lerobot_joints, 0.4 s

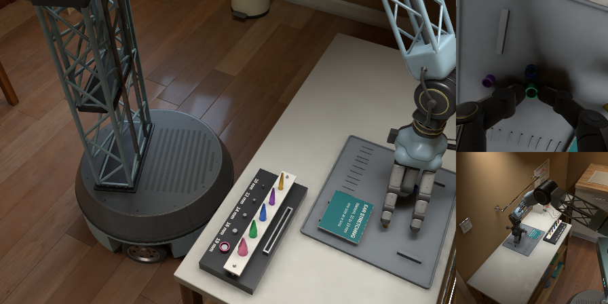R joints 31 73 -3 70 6 37 65, 736 -429 27, 0 1 -100, -20 -98 -1, 14, tips 0 -21 175, 30 122 159, 0 17 177, -30 120 162. Torso joints 665. Base. Camera 406 -1126 881, -7 66 -75, 100 10 0
{"j1.pos": 30.6, "j2.pos": 73.3, "j3.pos": -3.3, "j4.pos": 69.9, "j5.pos": 6.0, "j6.pos": 37.1, "j7.pos": 65.1, "grip.pos": 9, "thumb_x.pos": 0.0, "thumb_y.pos": -20.7, "thumb_z.pos": 175.3, "index_x.pos": 30.3, "index_y.pos": 122.3, "index_z.pos": 158.9, "middle_x.pos": 0.0, "middle_y.pos": 17.0, "middle_z.pos": 176.8, "ring_x.pos": -30.3, "ring_y.pos": 119.6, "ring_z.pos": 161.6, "t1.pos": 665.1, "forward.pos": 0.0, "left.pos": 0.0, "turn_left.pos": 0.0}

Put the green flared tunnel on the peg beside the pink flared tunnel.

{"j1.pos": 30.7, "j2.pos": 73.0, "j3.pos": -3.2, "j4.pos": 70.1, "j5.pos": 5.7, "j6.pos": 37.3, "j7.pos": 64.4, "grip.pos": 0, "thumb_x.pos": 0.0, "thumb_y.pos": -17.5, "thumb_z.pos": 174.3, "index_x.pos": 30.3, "index_y.pos": 109.8, "index_z.pos": 168.5, "middle_x.pos": 0.0, "middle_y.pos": 13.5, "middle_z.pos": 175.8, "ring_x.pos": -30.3, "ring_y.pos": 111.6, "ring_z.pos": 167.8, "t1.pos": 665.1, "forward.pos": 0.2, "left.pos": 0.0, "turn_left.pos": 0.0}
